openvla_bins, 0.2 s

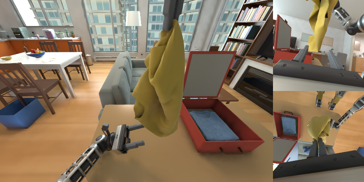R 75 -150 221, 0 82 57, -91 23 -35, 5. L 19 179 412, 88 -35 -31, -5 59 -81, 66. Base. Head 0 34. Camera 543, 0 -83 -56

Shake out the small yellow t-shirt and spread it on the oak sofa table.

128 128 128 128 128 128 5 145 121 122 128 128 128 153 128 128 128 128 128
